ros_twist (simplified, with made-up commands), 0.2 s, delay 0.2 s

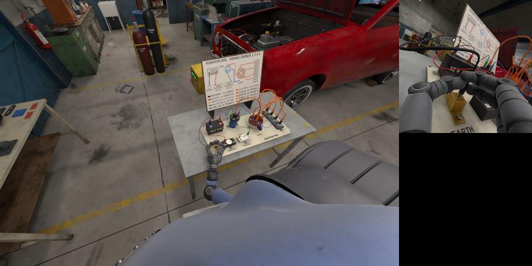R 576 -388 898, 83 -55 13, -55 -73 41, 0, tips 0 -10 159, 15 0 157, -15 12 161. Base. Camera 119 -37 1723, 56 -26 -79, -43 -90 0

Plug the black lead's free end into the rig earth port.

twist: {linear: {x: -0.005, y: 0.000, z: -0.019}, angular: {x: 0.00, y: 0.00, z: 0.00}}
gripper: {position: 0.000}
thumb: {thumb_x: 0.000, thumb_y: 0.000, thumb_z: 0.000}
index: {index_x: 0.000, index_y: 0.000, index_z: 0.000}
middle: {middle_x: 0.000, middle_y: 0.000, middle_z: 0.000}
cmd_vel: {linear: {x: 0.000, y: 0.000}, angular: {z: 0.00}}
